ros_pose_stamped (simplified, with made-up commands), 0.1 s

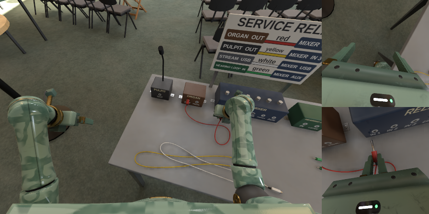R 499 -304 49, 40 -12 -91, -26 -97 1, 14. L 417 354 133, 42 0 -91, -1 -100 -1, 110. Base. Head 0 52. Camera 118 0 619, 61 0 -79, 0 -100 0
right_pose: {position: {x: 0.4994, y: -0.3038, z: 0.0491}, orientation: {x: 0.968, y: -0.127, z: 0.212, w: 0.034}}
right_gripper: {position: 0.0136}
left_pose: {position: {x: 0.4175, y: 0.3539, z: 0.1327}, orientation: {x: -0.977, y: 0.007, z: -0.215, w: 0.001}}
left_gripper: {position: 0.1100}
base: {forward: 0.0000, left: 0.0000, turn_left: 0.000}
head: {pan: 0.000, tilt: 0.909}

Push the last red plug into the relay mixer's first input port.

right_pose: {position: {x: 0.5012, y: -0.3072, z: 0.0492}, orientation: {x: 0.969, y: -0.127, z: 0.212, w: 0.034}}
right_gripper: {position: 0.0000}
left_pose: {position: {x: 0.4174, y: 0.3540, z: 0.1327}, orientation: {x: -0.977, y: 0.007, z: -0.215, w: 0.001}}
base: {forward: 0.0001, left: 0.0000, turn_left: 0.000}
